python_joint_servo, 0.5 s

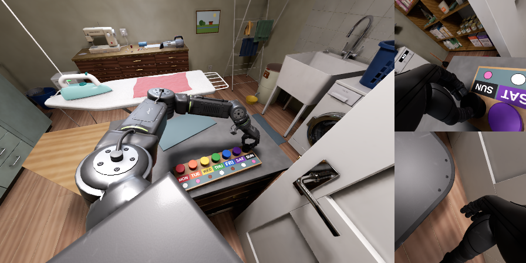R joints 1 15 -108 23 -35 -18 140, 42 -260 356, -49 -8 -87, 87 -2 -49, 81, tips 13 -10 103, 18 89 104, 3 90 105, -11 90 102, -24 88 86. L joints 72 53 -87 92 94 -45 -26, 549 186 855, 0 0 -100, -52 85 0, 19, tips 13 -22 104, 20 -54 105, 5 -54 105, -9 -34 55, -18 -33 50. Torso joints 693. Base. Head 48 47. Camera 106 60 1363, 46 51 -73, 74 -67 0
right.servo_j([0.010, 0.259, -1.878, 0.393, -0.608, -0.315, 2.441])
right.gripper.move(0.081)
right.move_thumb(0.013, -0.010, 0.103)
right.move_index(0.018, 0.089, 0.104)
right.move_middle(0.003, 0.090, 0.105)
right.move_ring(-0.011, 0.090, 0.102)
right.move_little(-0.024, 0.088, 0.086)
left.servo_j([1.262, 0.918, -1.516, 1.601, 1.649, -0.781, -0.459])
left.gripper.move(0.019)
left.move_thumb(0.013, -0.022, 0.104)
left.move_index(0.020, -0.054, 0.105)
left.move_middle(0.005, -0.054, 0.105)
left.move_ring(-0.009, -0.034, 0.055)
left.move_little(-0.018, -0.033, 0.050)
torso.move(0.693)
base.move(0.000, 0.000, 0.000)
head.move(0.840, 0.817)

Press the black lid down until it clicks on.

right.servo_j([0.011, 0.260, -1.878, 0.395, -0.603, -0.315, 2.437])
left.servo_j([1.235, 0.906, -1.519, 1.579, 1.645, -0.760, -0.477])
left.gripper.move(0.002)
left.move_thumb(0.013, -0.030, 0.104)
left.move_index(0.020, -0.043, 0.105)
left.move_middle(0.005, -0.044, 0.105)
left.move_ring(-0.009, -0.034, 0.054)
